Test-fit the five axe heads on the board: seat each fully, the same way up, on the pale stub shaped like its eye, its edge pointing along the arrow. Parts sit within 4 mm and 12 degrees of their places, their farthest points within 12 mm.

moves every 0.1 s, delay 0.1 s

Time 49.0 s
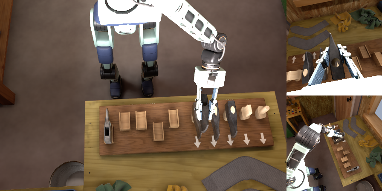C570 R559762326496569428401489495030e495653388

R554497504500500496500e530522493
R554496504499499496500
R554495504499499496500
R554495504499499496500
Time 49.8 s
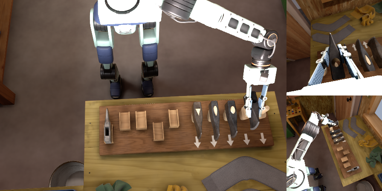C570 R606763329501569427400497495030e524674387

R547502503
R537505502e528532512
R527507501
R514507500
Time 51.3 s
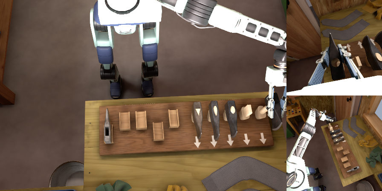C570 R627770329503568426400498495030e543694395

hold
hold
R498499502
R497503502500501500500
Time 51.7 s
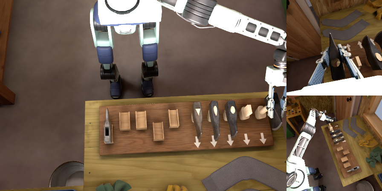C570 R627770330503568426400498495030e543694395

R497506502
R499506502
R499505502
R499504502
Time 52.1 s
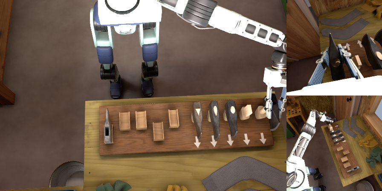C570 R627773330502567426400498495030e543695395

R499503502
R499504503
R499510503
R499518504
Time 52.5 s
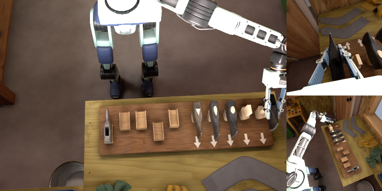C570 R627776330502567426400499496030e544697395

R499524504
R500528504
R500527504
R499524504
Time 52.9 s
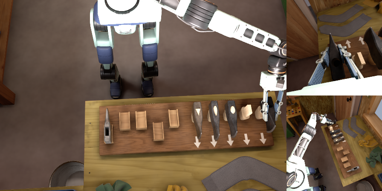C570 R627784329502568426400499496030e546703396

R499518504e501512499
R499513504
R499508504
hold
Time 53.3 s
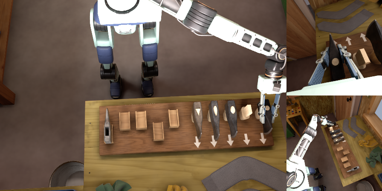C570 R627789329502568426400499496030e546706395

hold
R499503503
R500502502499500501515
R500501502
R500499502
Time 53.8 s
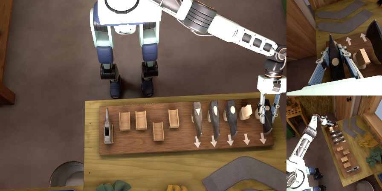C570 R627789329502567426400499496037e546706396

R499495503
R499490506
R499481511
R498471516
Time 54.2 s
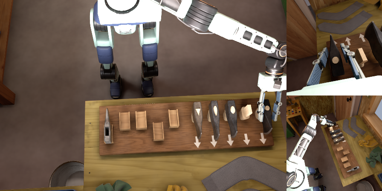C570 R627784332502567426400498496046e545701396

R495463519
R491461519501501500500e489467499
R479465515501505500500e484468496
R465472509502509501500
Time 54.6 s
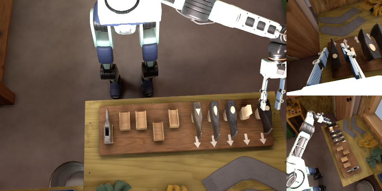C570 R624770339502567426400499497046e542690396

R455480502503514501500
R450487498503519500500
R450493495504523500500e487493491
R451496493504527499500
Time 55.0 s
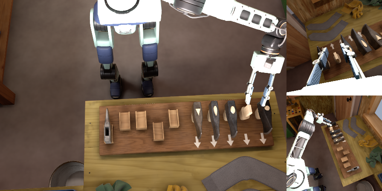C570 R604762340486570430402499519046e534678393

R452500492505530499500
R453501493505531498500
R453501492504531498500
R453501492504530498500e487508485
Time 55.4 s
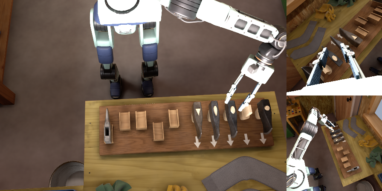C570 R581761337458576449422499563046e529678388

R454501493503530497500
R455501492503530496496
R455500493502530496500
R455500493502530496500
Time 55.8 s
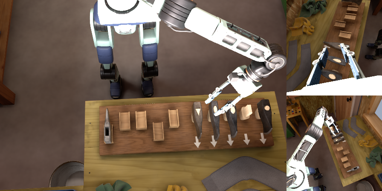C570 R564762334447580472452499588046e523680383

R455500493502530496500e473502483
R455500492501529496500e469501483
R455501493500529496500
R456500494500529495500
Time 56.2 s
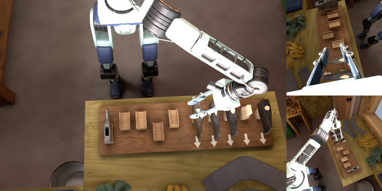C570 R544762331445584498495500600042e511680376

R456500493500530495500
R456500492499530496500
R456500492498530496500
R456500493498529496500e459495495
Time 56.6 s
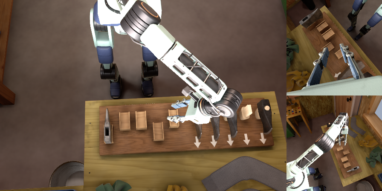C570 R523762327457588521544500590042e491677371

R455500493498529496500e457496497
R457501493497529496500e459495499
R457501493497529497500e460494502
R456502492496529498500e462494504
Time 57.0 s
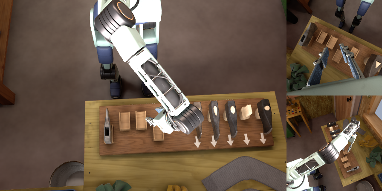C570 R506762324473591532575499566042e477675370

R456504492496529498500
R455505492496528498500
R453508491496525499500
R453511491497522499500
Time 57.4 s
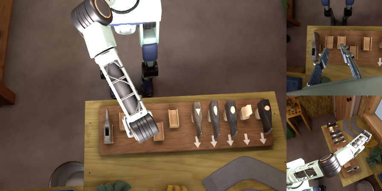C570 R484764320491593534597500525042e458672374

R454514491497517500500
R457517492498511500500e476510502
R465518494499506500500e481513500
R473516495e488511499
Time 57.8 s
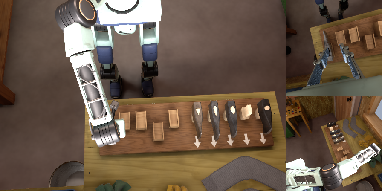C570 R465771317499594533600499506042e447676375

R483512497e493508498
R491508498
R496504499
hold
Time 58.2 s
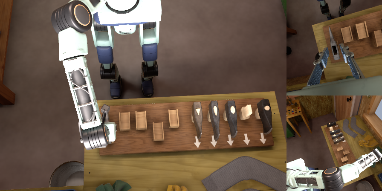C570 R460775316499594533600500506042e445679374

hold
R500500500
R500500500500501500500
hold
R500502501
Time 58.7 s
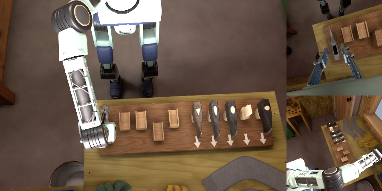C570 R460775316499594533600500505042e445679374

R500504502
R499509504
R499515506
R499520507
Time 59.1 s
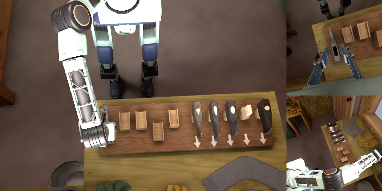C570 R460779317499594533600500505042e444679374

R500523507
R500522506
R500519505
R500515504
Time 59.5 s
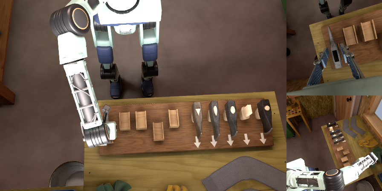C570 R460788320499594533600500505042e443681374

R500510503
R500505501500501501460
R500501500499501502460
R502498500499500505460
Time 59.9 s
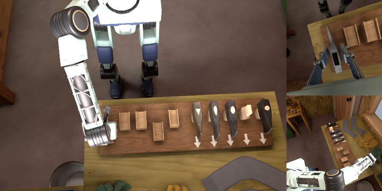C570 R460791321498595532600501504035e443682373

R503497500500500508465
R504497500500500512500
R505496500499499515500e525495494
R506496500499499517500e529498493
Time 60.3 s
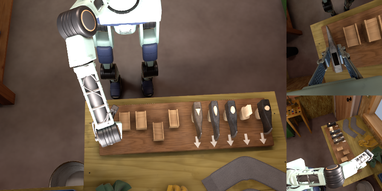C570 R461791321482593532598518504025e452680371

R506496500499500517500e531500492
R505495500500500514500
R504493500500500509500
R502489500
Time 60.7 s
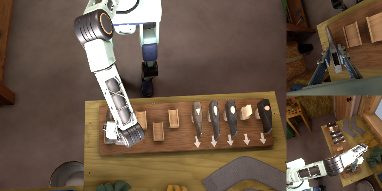C570 R464790321463587531592538504025e463681369

R500485500
R499482500500500498500
R499479499500500495500
R498481500500500494500
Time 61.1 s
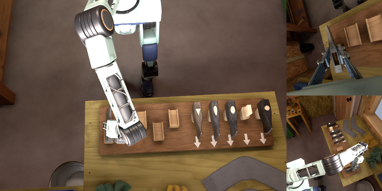C570 R464784321466589531594535504025e461677371

R497486500500500494500
R500492500
R500494500501500499500
hold
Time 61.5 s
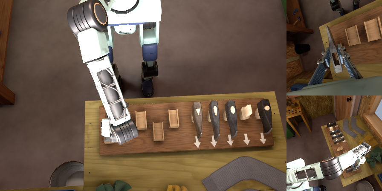C570 R463780321471591531596529504025e458674372

hold
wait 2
R501498500
R501499500
hold
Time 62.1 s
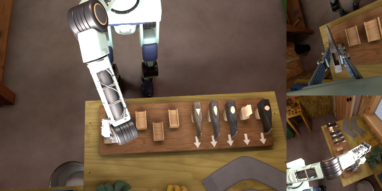C570 R463781321471590532596529504025e458675372

hold
hold
R501491500
R502484501
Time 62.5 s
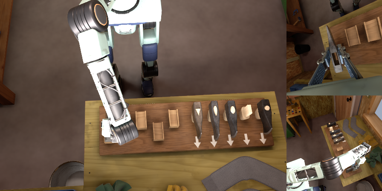C570 R463780321471590532596529504025e458674372

R507473501
R515466502500499500500
R529464502500495500500e511484507
R541468504500490500500
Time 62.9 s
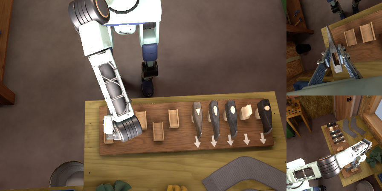C570 R469768321471591531596528507025e461668375

R547477504501484499500
R547486504501478498500
R546492504502473498500
R542495503502471498500
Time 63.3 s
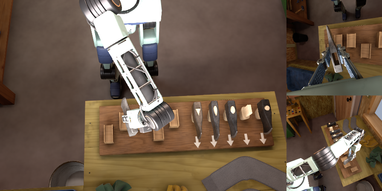C570 R487762323465591523591527532025e468664377

R540497503502471497500e514498501
R539497503502470498500
R538497503503470498500
R540497503503470498500
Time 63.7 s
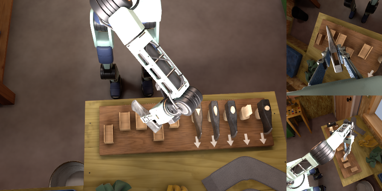C570 R505761324460591509568523570025e476663377

R539497503503471499500
R539497504503470499500
R541497504503470499500e513502500
R539497503502471500500
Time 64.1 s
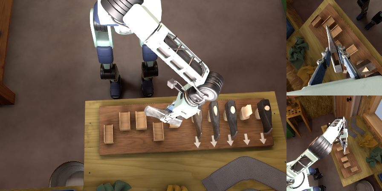C570 R522762326461592495530518594025e483663378

R539497503503470500500
R540497504503470500500
R540497504502470501500
R540497504502470501500
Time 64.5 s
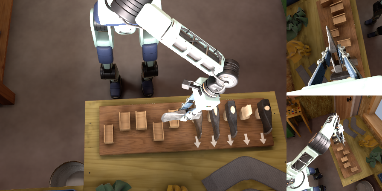C570 R541762327467592480480513597025e491664378

R540497504502470501500e512506499
R539497503502470501500
R539497504502470502500
R539496504502470502500
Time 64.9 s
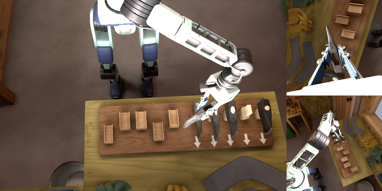C570 R558762328476592470438509578025e497667378

R540496505502470502500
R539497504501471502500
R539497504500470502500e512509498
R541497504500470502500
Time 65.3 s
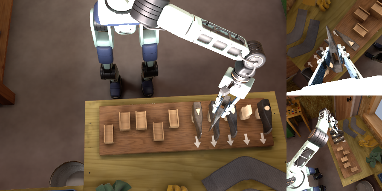C570 R574762330486592465412505548025e502669378

R543498504500472502500
R547499505500473502500
R547501506499479502500
R545504505499485501500e529521504
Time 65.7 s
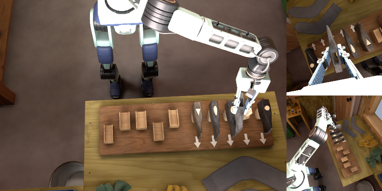C570 R593763331498592462400501508025e510675378

R537506504499492500500
R526509503499497499500
R515507502499499499500
R506505501
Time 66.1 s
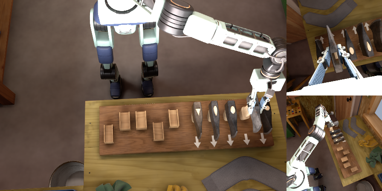C570 R608768333502592461400501497025e523685381

R501501500
hold
hold
hold
hold
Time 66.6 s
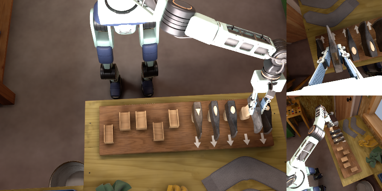C570 R608769333502592461400501497025e523686381

hold
R499496501
hold
hold
R499496501
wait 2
R500500501500499500500
R500504502
R500506502
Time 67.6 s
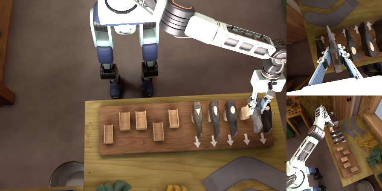C570 R608769333502592461400501497025e523686380

R500505502
R500504502
R499504501
R499504502
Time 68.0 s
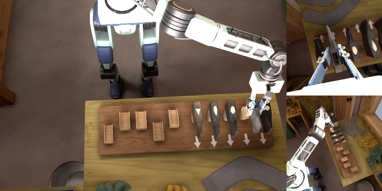C570 R609773333502592461400501496025e524687380

R499505502
R499511503
R499519504
R500527503e503515497
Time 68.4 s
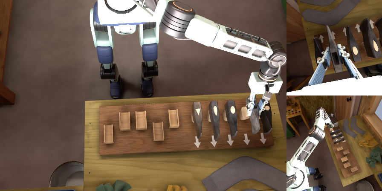C570 R608776333503592460400502497025e524688380

R500529503e504519496
R500527503e504515498
R499523503
R499521502
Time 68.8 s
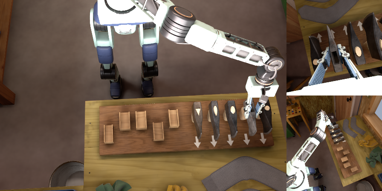C570 R608784333502591460400501497025e525693379

R499517502
R500512502
hold
hold
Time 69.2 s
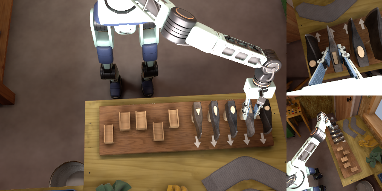C570 R608788333502592460400501497025e526695379

R499503502
R499502501501500501514
R500501501
R500499501
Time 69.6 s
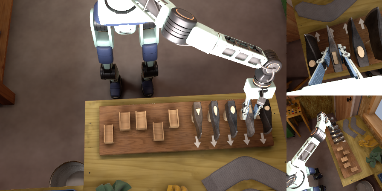C570 R608788333502592460400500497032e526695379

R499494502
R499488503
R499477506
R499468509
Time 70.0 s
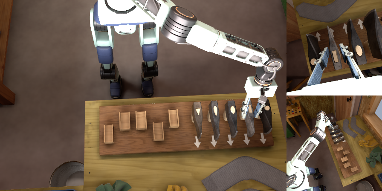C570 R608784334502592461400500497039e526693379

R499462514e492478503
R499462519
R499465522
R499471522
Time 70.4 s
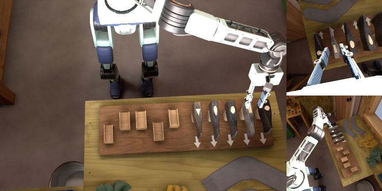C570 R608766342502592461400501496039e522681382

R499480518
R499489512
R500495506
hold
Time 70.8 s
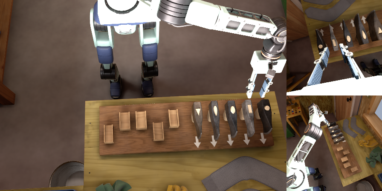C570 R608760348502592461400500497039e521676384

hold
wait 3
R500501499
hold
hold
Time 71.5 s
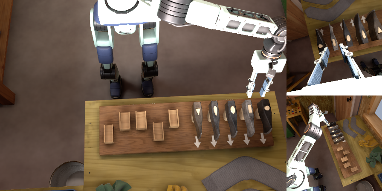C570 R608760347501592461400500497039e521676384

hold
hold
hold
hold
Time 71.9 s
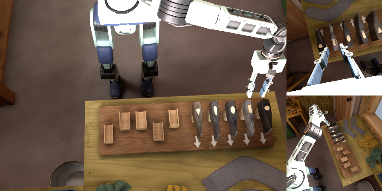C570 R608760347501592461400500497039e521676384

hold
hold
hold
hold
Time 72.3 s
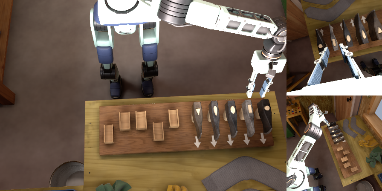C570 R608760347501592461400500497039e521676384

done
